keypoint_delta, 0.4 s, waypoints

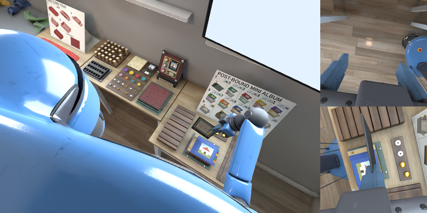R 269 714 258, -31 94 15, 59 7 80, 2. L -467 738 502, 0 100 0, 84 0 -54, 94. Base. Camera 938, 0 88 47, 100 0 0

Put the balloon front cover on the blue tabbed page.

R536544459438461519437470505 L500500500 B500500500
